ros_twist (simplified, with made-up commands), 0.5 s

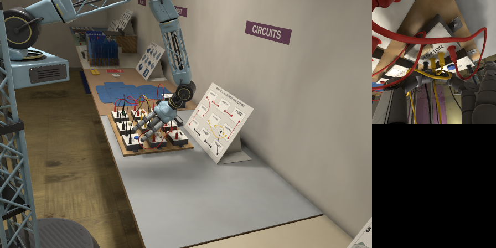R 535 -205 86, -23 55 -80, -95 -29 8, 0, tips 0 -12 158, 30 118 163, 0 10 160, -30 117 163. Base. Camera -431 -1201 712, 72 58 -39, 65 -75 8

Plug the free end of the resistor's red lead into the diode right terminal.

twist: {linear: {x: 0.000, y: 0.003, z: -0.028}, angular: {x: 0.00, y: 0.00, z: 0.00}}
gripper: {position: 0.000}
thumb: {thumb_x: 0.000, thumb_y: 0.000, thumb_z: 0.000}
index: {index_x: 0.000, index_y: -0.023, index_z: 0.016}
middle: {middle_x: 0.000, middle_y: 0.000, middle_z: 0.000}
ring: {ring_x: 0.000, ring_y: -0.024, ring_z: 0.016}
cmd_vel: {linear: {x: 0.000, y: 0.000}, angular: {z: 0.000}}
